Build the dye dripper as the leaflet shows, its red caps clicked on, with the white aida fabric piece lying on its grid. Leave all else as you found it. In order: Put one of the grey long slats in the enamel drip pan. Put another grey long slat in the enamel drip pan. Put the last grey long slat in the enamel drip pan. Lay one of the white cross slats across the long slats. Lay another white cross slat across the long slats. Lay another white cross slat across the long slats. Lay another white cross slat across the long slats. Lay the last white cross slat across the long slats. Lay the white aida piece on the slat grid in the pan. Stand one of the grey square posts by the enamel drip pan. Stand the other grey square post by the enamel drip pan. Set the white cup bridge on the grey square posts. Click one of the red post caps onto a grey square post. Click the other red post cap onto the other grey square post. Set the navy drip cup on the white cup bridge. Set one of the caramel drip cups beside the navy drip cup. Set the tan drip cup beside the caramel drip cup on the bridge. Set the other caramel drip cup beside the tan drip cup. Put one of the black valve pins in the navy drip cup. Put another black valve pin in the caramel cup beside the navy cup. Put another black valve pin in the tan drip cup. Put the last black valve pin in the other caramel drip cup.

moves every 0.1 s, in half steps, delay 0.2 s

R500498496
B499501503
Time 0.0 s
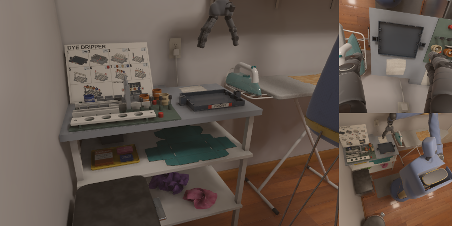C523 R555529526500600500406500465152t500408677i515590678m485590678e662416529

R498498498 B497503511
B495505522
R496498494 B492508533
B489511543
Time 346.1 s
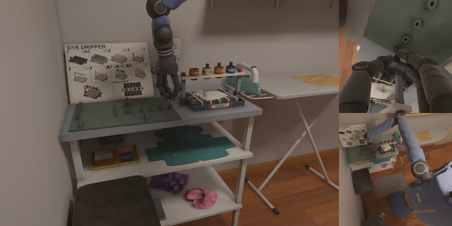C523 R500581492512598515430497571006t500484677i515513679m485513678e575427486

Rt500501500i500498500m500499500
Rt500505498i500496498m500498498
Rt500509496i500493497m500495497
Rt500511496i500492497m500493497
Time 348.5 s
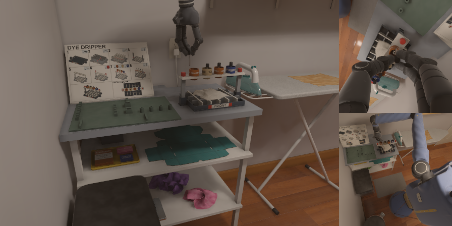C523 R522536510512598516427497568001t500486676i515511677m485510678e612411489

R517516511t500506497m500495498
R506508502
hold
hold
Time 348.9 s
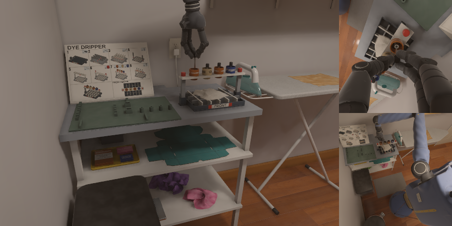C523 R528540515512598516426498568001t500486676i515511677m485510677e614406488

hold
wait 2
R498498496
hold
hold
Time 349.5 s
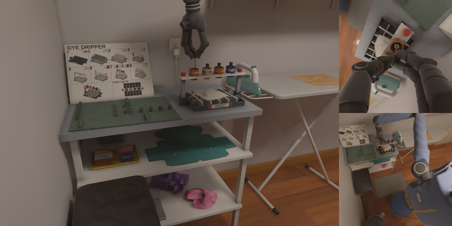C523 R528540515512598516426498568001t500486676i515511677m485510677e615406488

hold
R502498498500500502500
R502502498500500504500
R502504498498500506500
R502506498498500508500
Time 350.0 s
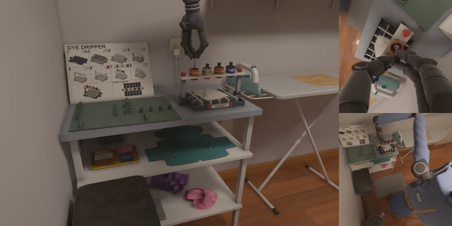C523 R527540515511598516426497568001t500486676i515511677m485510677e615406488

R502506498
R502506498500500504500
R500506498
R502508498
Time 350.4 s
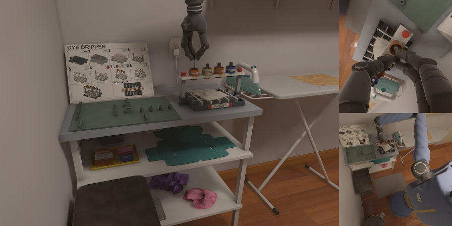C523 R527542514507599515427495568001t500486676i515511677m485510677e618407488

R502508498
R500508498
R500508498
R500508496
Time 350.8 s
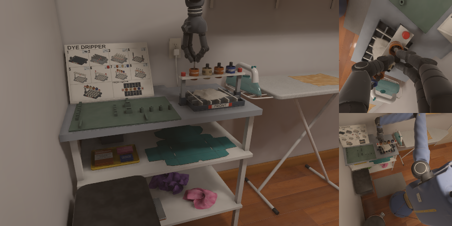C523 R527544515506599515427494568001t500486676i515511677m485510677e618407488

R502506496
R502506498
R500508498
R500508498
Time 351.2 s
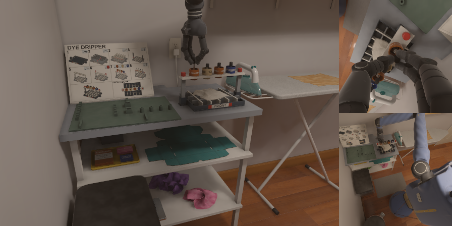C523 R527547515506599515427494568001t500486676i515511677m485510677e617408488

R500508496
R500508496
R500508496
R502508498
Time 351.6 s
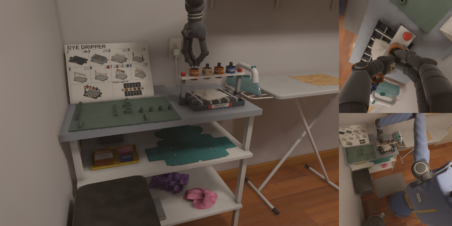C523 R527549515506599515427494568001t500486676i515511677m485510677e616409488

R502506498
hold
hold
hold
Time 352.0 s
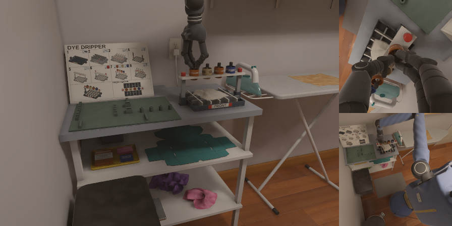C523 R527551515506599515427494568001t500486676i515511677m485510677e615409488

Rt500503499i500498499m500498499
Rt500493500i500508500m500508500
Rt500483501i500517501m500517501
Rt500480501i500517501m500521501
Ri500519501m500520501
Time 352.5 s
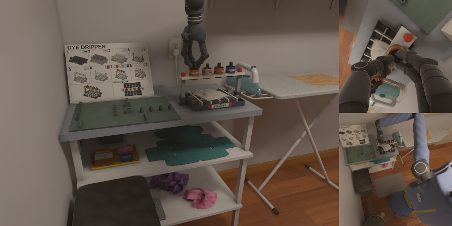C523 R527551515506599515427494568007t500483676i515514677m485513677e615409488

Ri500510500m500510500
hold
hold
hold
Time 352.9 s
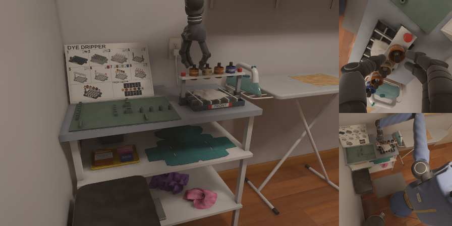C523 R527551515506599515427494568045t500466677i515533678m485533678e615409488

hold
R500486498
R500468498
R505454490e512498499
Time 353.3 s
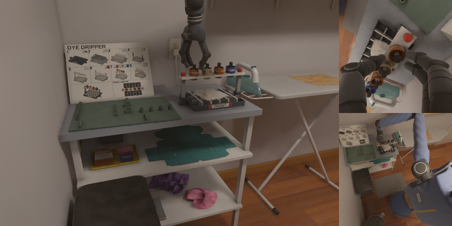C523 R527551515506599515427494568045t500465677i515534678m485533678e615409488

R511442479
R524444459
R536456434
R545470417
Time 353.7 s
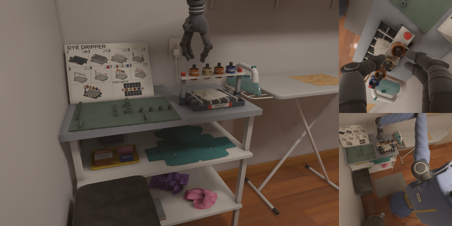C523 R529541512506599516427493568045t500465677i515534678m485533678e620407488

R551480411498500498500e538492494
R549488415e532496494
R542494423e522496495
R532500438e514498497
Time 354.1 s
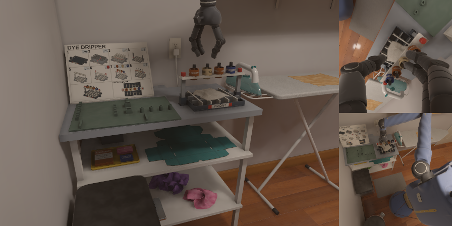C523 R539535495506599516427493567045t500465677i515534678m485533678e630402485

R525506452e508502500
R516506467e502506502
hold
hold
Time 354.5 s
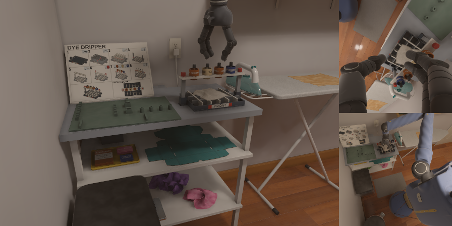C523 R546536483506599515427494568045t500465677i515534678m485533678e635401484

hold
hold
R500498496
hold
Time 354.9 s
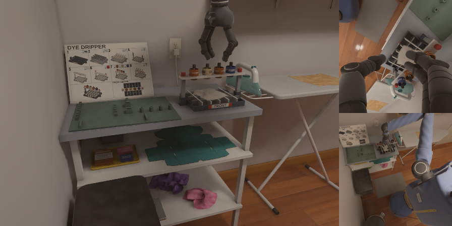C523 R546536482506599515427494568045t500465677i515534678m485533678e636401484

hold
hold
hold
hold
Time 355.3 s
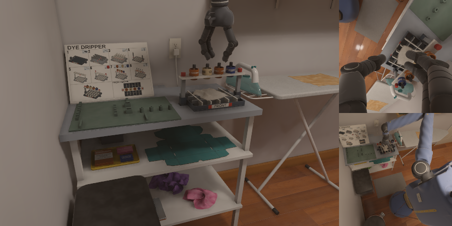C523 R546536482506599515427495568045t500465677i515534678m485533678e636401484

hold
hold
hold
hold
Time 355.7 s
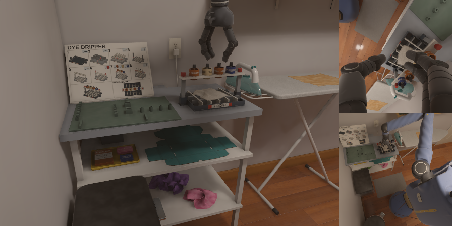C523 R546536482506599515427495568045t500465677i515534678m485533678e636401484

done
